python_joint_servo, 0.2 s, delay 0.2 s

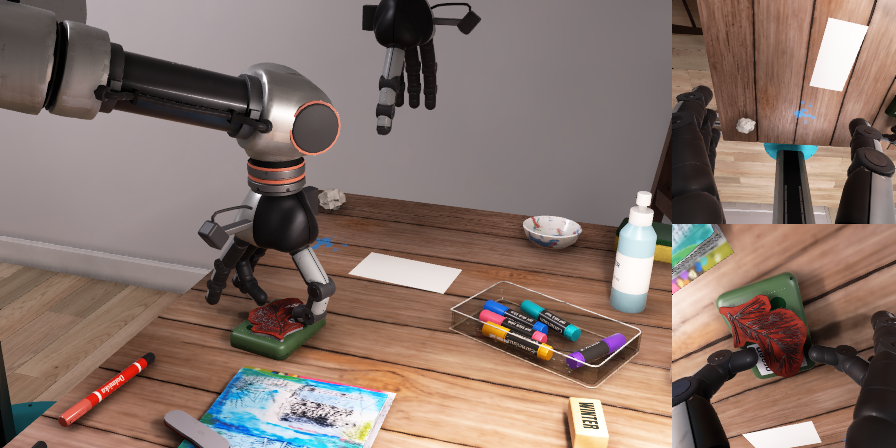R joints 91 31 -108 77 -85 73 66, 607 -183 770, 0 0 -100, -93 36 0, 45, tips 0 -33 129, 23 85 142, 0 30 131, -23 91 139. L joints 89 18 -76 60 -98 102 -49, 658 109 936, 0 0 -100, 0 -100 0, 126, tips 0 76 145, 23 -74 147, 0 -74 147, -23 -74 147. Torso joints 585. Camera 933 -915 1193, -31 88 -37, 94 34 1
right.servo_j([1.583, 0.545, -1.885, 1.337, -1.489, 1.273, 1.151])
right.gripper.move(0.045)
right.move_thumb(0.000, -0.033, 0.129)
right.move_index(0.023, 0.085, 0.142)
right.move_middle(0.000, 0.030, 0.131)
right.move_ring(-0.023, 0.091, 0.139)
left.servo_j([1.559, 0.312, -1.319, 1.039, -1.708, 1.778, -0.860])
left.gripper.move(0.126)
left.move_thumb(0.000, 0.076, 0.145)
left.move_index(0.023, -0.074, 0.147)
left.move_middle(0.000, -0.074, 0.147)
left.move_ring(-0.023, -0.074, 0.147)
torso.move(0.585)

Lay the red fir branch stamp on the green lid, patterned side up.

right.servo_j([1.595, 0.548, -1.881, 1.345, -1.483, 1.285, 1.153])
right.gripper.move(0.049)
right.move_thumb(0.000, -0.035, 0.129)
right.move_index(0.023, 0.101, 0.130)
right.move_middle(0.000, 0.032, 0.130)
right.move_ring(-0.023, 0.102, 0.129)
left.servo_j([1.559, 0.313, -1.319, 1.040, -1.708, 1.778, -0.859])
